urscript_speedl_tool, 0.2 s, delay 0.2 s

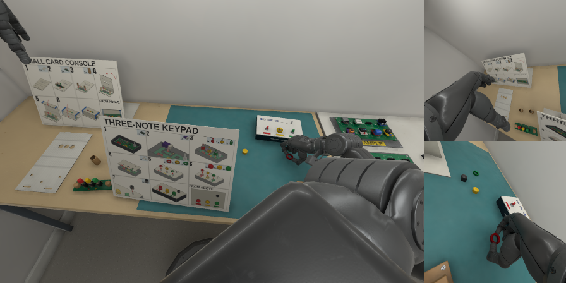R 316 616 390, 0 100 0, -55 0 84, 12, tips 18 28 107, 18 65 107, 7 45 64, -10 42 57, -22 41 52. L -400 176 388, -1 100 0, 57 0 -82, 96, tips 15 12 123, 21 -106 124, 4 -106 125, -13 -107 122, -28 -104 102. Base. Head -35 52. Camera 643, 0 79 61, 100 0 0

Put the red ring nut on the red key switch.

speedl(in_tool([0.003, 0.219, -0.063, 0.01, -0.01, 0.65]), a=5) # right
rq_move(255) # right
set_thumb([0.000, 0.000, 0.000]) # right
set_index([0.000, 0.000, 0.000]) # right
set_middle([0.000, 0.000, 0.000]) # right
set_ring([0.000, 0.000, 0.000]) # right
set_little([0.000, 0.000, 0.000]) # right
speedl(in_tool([0.001, -0.004, 0.002, 0.00, 0.00, 0.00]), a=5) # left
rq_move(0) # left
set_thumb([0.000, 0.000, 0.000]) # left
set_index([0.000, 0.000, 0.000]) # left
set_middle([0.000, 0.000, 0.000]) # left
set_ring([0.000, 0.000, 0.000]) # left
set_little([0.000, 0.000, 0.000]) # left
set_base([0.000, 0.000, 0.00])
set_head([0.00, 0.00])
